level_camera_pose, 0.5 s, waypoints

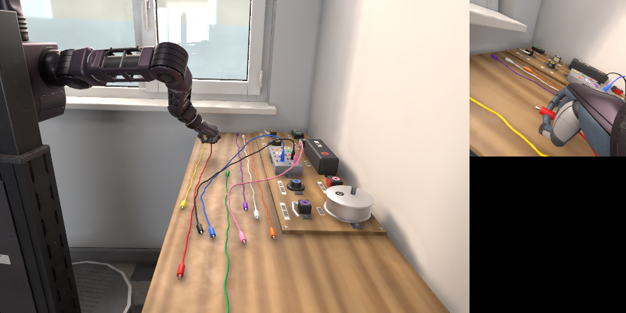R -82 379 1117, 3 95 32, 99 -6 9, 0, tips 15 31 89, 15 50 90, 6 36 54, -8 34 48, -18 34 44. Base. Camera 420, 1 36 93, 100 -3 0
R479595529503595532599494509000t500500500i500500500m500500500r500500500l500500500 B500500500

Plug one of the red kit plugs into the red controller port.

R509586517532592479589479541000t505525481i506476482m500500499r500501499
